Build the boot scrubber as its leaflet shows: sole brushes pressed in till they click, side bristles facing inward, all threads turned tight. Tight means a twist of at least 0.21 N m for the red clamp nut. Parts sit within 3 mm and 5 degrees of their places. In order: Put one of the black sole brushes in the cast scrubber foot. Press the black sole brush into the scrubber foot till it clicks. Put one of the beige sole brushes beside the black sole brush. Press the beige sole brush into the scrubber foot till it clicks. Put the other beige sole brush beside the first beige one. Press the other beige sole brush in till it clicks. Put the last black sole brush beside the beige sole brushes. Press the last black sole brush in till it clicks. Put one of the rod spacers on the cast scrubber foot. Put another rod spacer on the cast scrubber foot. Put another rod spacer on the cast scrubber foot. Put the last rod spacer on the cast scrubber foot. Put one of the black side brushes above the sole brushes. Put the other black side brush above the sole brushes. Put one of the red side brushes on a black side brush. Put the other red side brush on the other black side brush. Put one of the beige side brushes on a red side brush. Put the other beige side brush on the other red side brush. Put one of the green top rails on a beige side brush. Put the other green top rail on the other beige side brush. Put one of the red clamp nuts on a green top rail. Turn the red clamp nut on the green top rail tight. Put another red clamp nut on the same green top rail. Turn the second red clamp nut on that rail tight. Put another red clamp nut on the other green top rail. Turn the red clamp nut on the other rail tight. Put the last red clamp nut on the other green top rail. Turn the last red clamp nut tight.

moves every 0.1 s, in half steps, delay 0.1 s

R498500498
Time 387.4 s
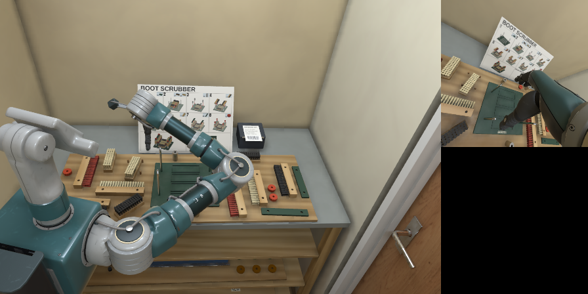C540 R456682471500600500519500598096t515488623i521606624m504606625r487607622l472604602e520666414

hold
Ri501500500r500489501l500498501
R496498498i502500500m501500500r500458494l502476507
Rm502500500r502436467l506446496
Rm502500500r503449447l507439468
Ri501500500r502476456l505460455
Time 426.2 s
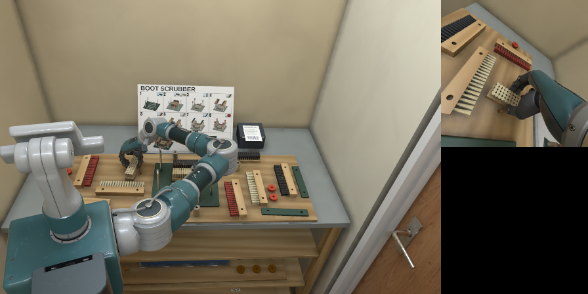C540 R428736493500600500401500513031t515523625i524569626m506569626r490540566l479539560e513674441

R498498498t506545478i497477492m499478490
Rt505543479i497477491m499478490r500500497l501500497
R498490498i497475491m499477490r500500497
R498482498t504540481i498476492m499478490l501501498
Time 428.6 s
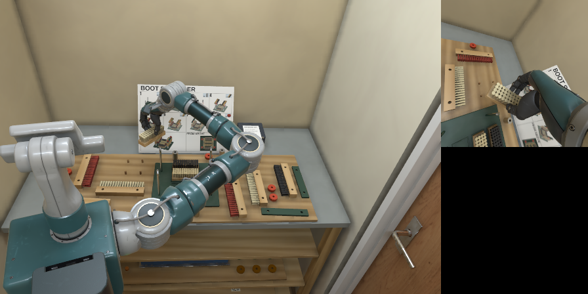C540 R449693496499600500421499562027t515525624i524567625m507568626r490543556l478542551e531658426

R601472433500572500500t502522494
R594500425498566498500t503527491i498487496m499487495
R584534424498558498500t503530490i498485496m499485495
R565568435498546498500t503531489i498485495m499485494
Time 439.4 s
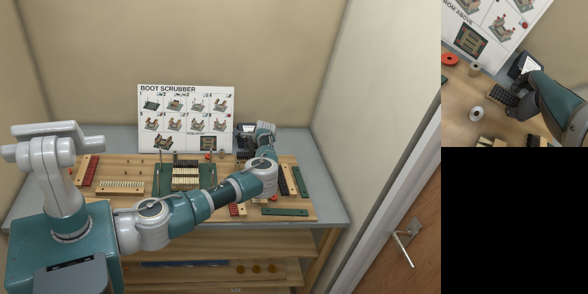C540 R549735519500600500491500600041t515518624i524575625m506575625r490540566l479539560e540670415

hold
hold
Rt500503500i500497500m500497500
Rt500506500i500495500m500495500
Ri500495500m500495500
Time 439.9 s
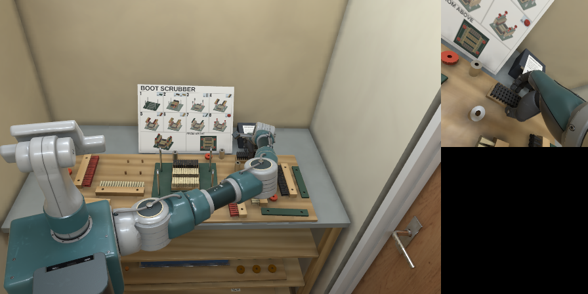C540 R548736519500600500491500600040t515519624i524574625m506575625r490540566l479539560e540670415

Rt500505500i500495500m500495500
Rt500504500i500495500m500495500
Rt500501500i499499500m500499500
Rt501518495i498492498m500492497r500500498l500500499
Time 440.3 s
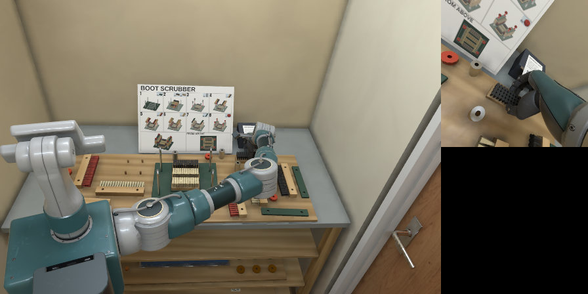C540 R548736519500600501491499600030t515524625i524569626m506569626r490540566l479539560e540670415

Rt504535487i498484495m499485493r500500497l500500497
R498496496t505544479i498478492m499479490
R498488496r500500497l501500497
R498480496t505543479i497476491m499477490r500500497l501501498
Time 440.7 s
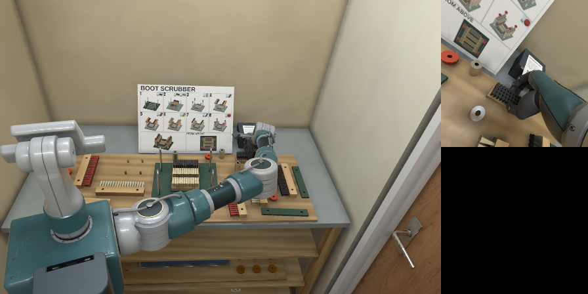C540 R549736519500600500491500600026t515527624i524568625m506568625r490540563l479539557e540670415

R498472498t505541481i496477492m499478491l501501498
R498466498t505537484i496479493m499480492r500500497l500500498
R496462498t504532488i497483495m499483494l500500498
R496466496t503527490i498485496m499486495r500501497l500500498
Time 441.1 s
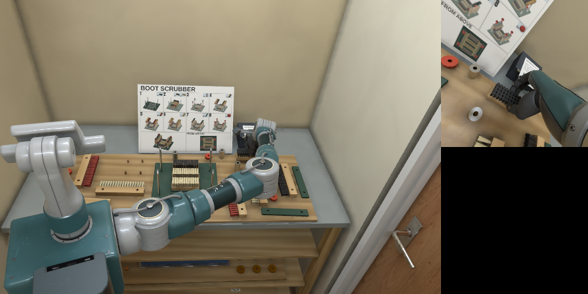C540 R549731519500600500491500600027t515527624i523568625m507568625r490540560l479540554e541669414

R496476496t503524492i499487496m499488495l500501498
Rt502521494i499488497m500489496r500501498l500501498
Rt502519494r499501498
Ri499489497l500501499
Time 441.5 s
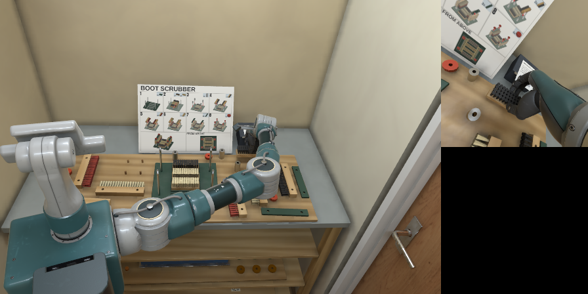C540 R548727519500600501491499600027t515526624i524568625m506568625r491541557l479541552e541668414

R498498496t502522493m499489496r499501499
R498480496t503530489i498485495m499485494r500502499
R496450494t504535486i497482494m499483493
R483418485t504537485i497481494m499482492
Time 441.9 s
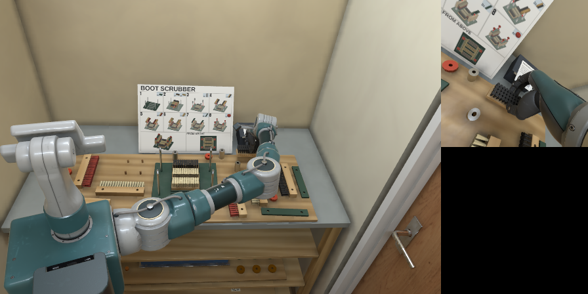C540 R548725519500600500491500600027t515526624i524568625m507568625r490542556l478542551e541668414

R466398467
R446396448
R431408431t504535486i498482494m499483493
R419424422t503532488i499483495m499484494
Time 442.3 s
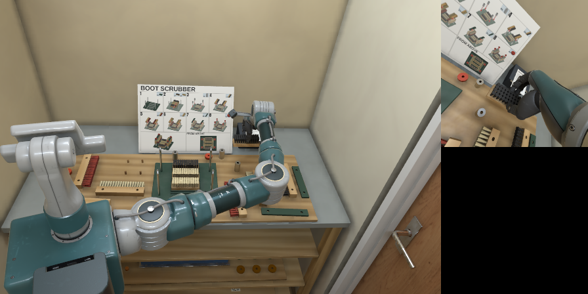C540 R541706512500600501491499600027t515526624i523568625m506568625r490543556l478542551e545666407

R412434417t503530489i499484495m500486494
R408442413498500502500t503528490i499485496m500486495
R406448411t502527491i498486496m500487495e513510463
R406454411t502526492i498487497
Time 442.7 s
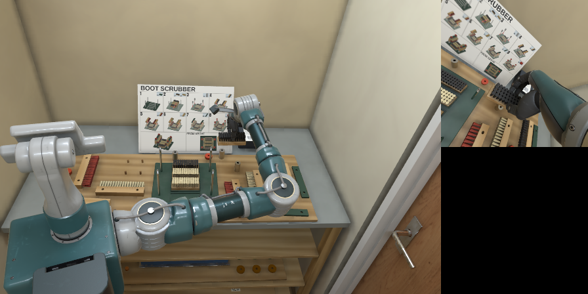C540 R524693495500600501492499600027t515526624i524568625m507568625r490543556l478542551e550667396

R404458411498500502500t502525492m499488495
R402466409t502524493i498488497m499488496
R400478407498500502500t502523493m499489496
R402500407
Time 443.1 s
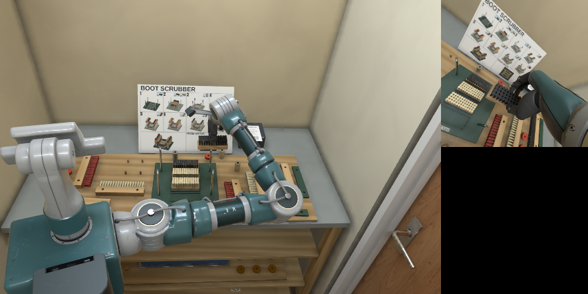C540 R505685478499600501492499600027t515525624i524568626m506568625r490543556l478542551e551668391

R406526411498500502500
R421562424t503527491i499487496m499487495
R442596446498500502500t503529490i499486495m499486495
R464620465i498485495
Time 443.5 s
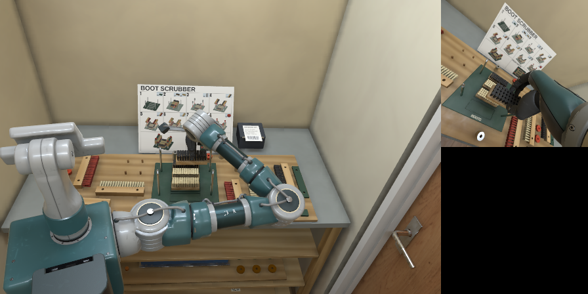C540 R487693462499600501493499600027t515525624i524568626m506568625r490543556l478542551e552668388

R481630481t503530490
R491622489t503531488i498484495m500485494
R494604494t503532488
R496580496
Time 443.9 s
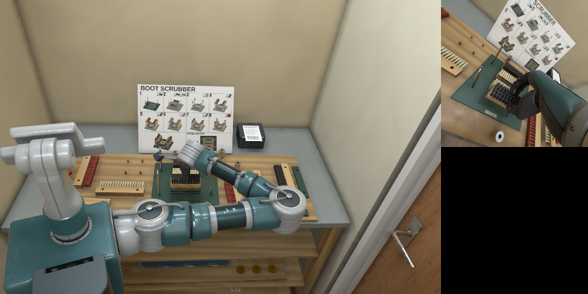C540 R484718459499600500493500600027t515526624i524567625m506568625r490543556l478542551e553667384

R498558496
R498536498t503530489i498485495
Rt503529490i498486496m499486495
Rt503528491m499487495
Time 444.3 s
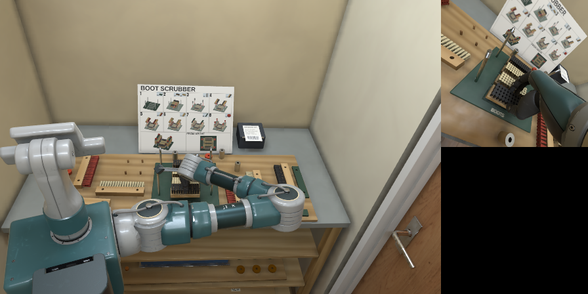C540 R484729459498600500492500600027t515526624i524567625m506568625r490543556l478542551e553666385

R498498498t503527491i498487496
Rt503526491m500488495
Rt503526492m500488496
hold
hold
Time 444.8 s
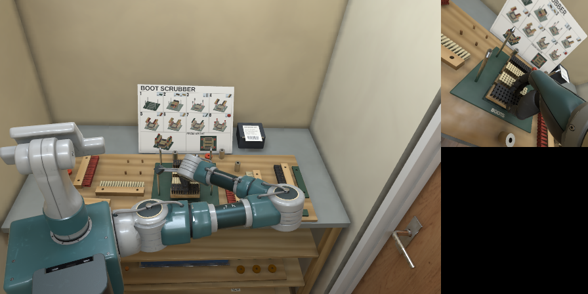C540 R484729459498600500492500600027t515526624i524568625m506568625r490543556l478542551e553666386

R500500500
hold
hold
hold
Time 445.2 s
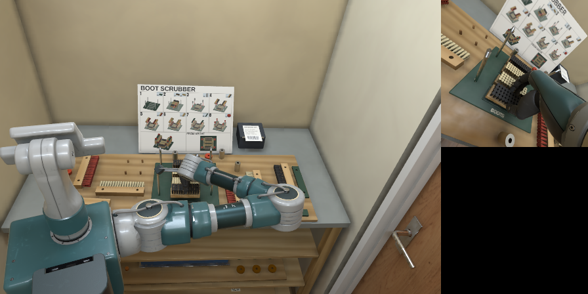C540 R484729459498600500492500600027t515525624i524568625m506568625r490543556l478542551e553666386

R496504498500502498500
R496510500500502494500
R496512500
R500510498
R500510498
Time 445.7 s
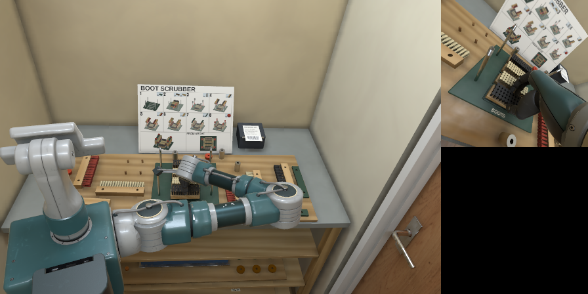C540 R484731459501600500493500600027t515525624i524568625m506568625r490543556l478542551e552666388

R500508498
R498508498
R498506498
hold
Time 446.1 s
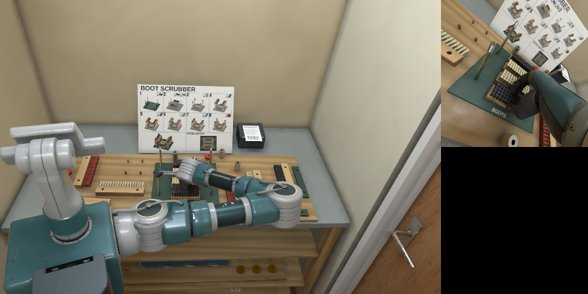C540 R484733459501600500493500600027t515525624i524568625m506568625r490543556l478542551e552666388

R498500498
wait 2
Rt501513497i499494499m500494498
Rt500499500i500499500m500499500
Ri500501500m500501500
Rt500499500i500502500m500502500
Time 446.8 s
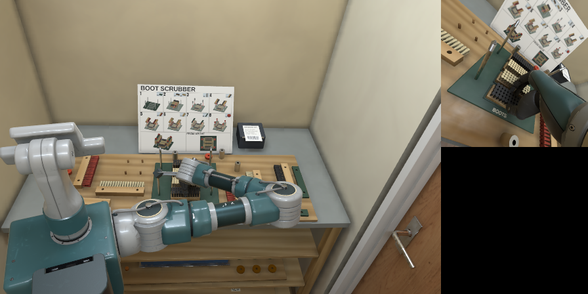C540 R484733459501600500493500600030t515523625i524568626m506568626r490543556l478542551e552666388

Rt500499500i500502500m500503500
Rt500498500i500503500m500503500
Rt500497500i500503500m500505500
Ri500501500
Rm500505501
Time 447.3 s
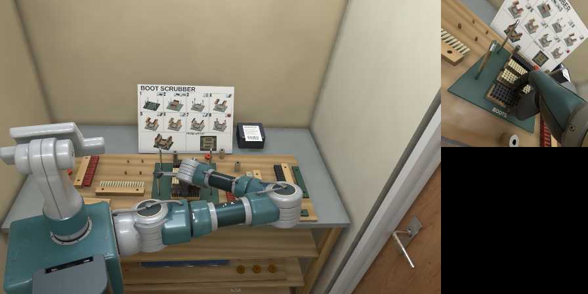C540 R484733459501600500493500600035t515521625i524572626m506570625r490543556l478542551e552666388

Rm500505501
R498494500m500505501
R498484500m500506501
R498478498t500502500i500499500m500501501r500497510l501497509
R498480498500500502500t501514497i499494498m500492498r500497509l501497507
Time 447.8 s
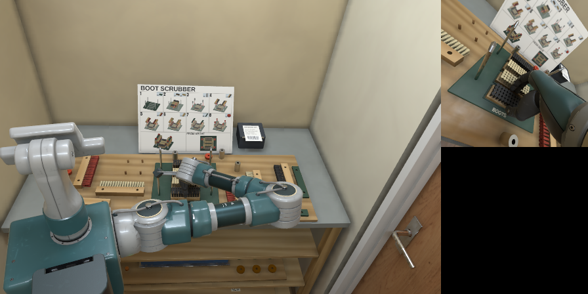C540 R484732459501600500493500600038t515520625i524572625m506575626r490543556l478542551e552666388

R498488498t503529491i498486496m499484495r500499505l500499504
Rt500502500i500498500m500497500r500500503l500500502
Rt500503500i500499501m500498500r500500501l500500501
Rt501509497i500495499m500494498r500500499l500500499
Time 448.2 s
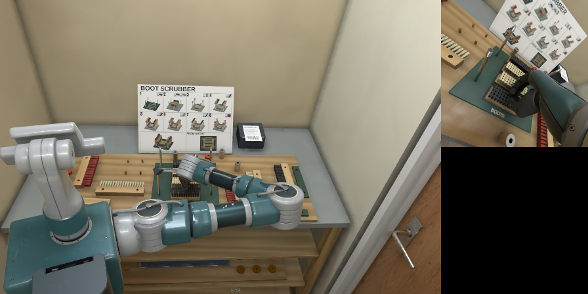C540 R484730459500600500493500600008t516540620i522562623m506564623r490541564l478539558e552666387

Rt499497502i501499501m500497501r500500501l500500501
Rt499496503i501499501m500499502
Ri501501502m500500503
Rt501507498i499496499m500496499r499500500l501500500
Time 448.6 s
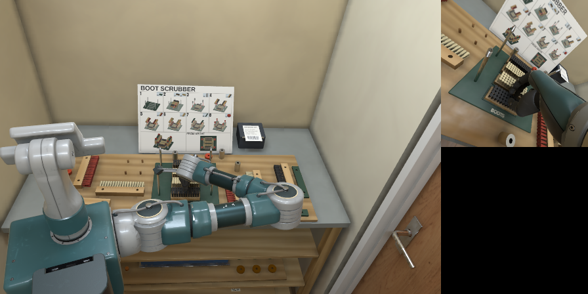C540 R484730459500600500493500600013t515535623i524563625m506563625r490540565l478539559e552666387

Rt503524491i498488496m500488495r500500497l501500497
Rt500498500i500500501m500499500r500500501l501500500
R498506498i501503502m500503502r500500501l500500501
R498514498r500500502
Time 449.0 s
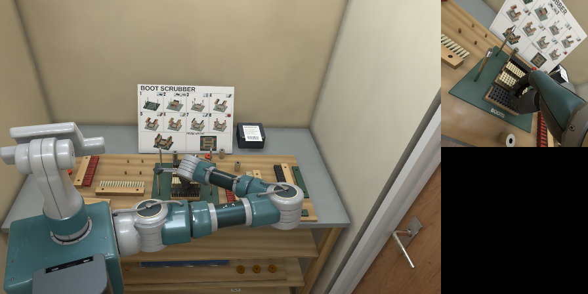C540 R484730459500600500493500600000t516546620i523556624m506555622r490540564l479539558e552666387

R498518498
R498518498i500501500
R500524496t500499501i500502500
R500530496
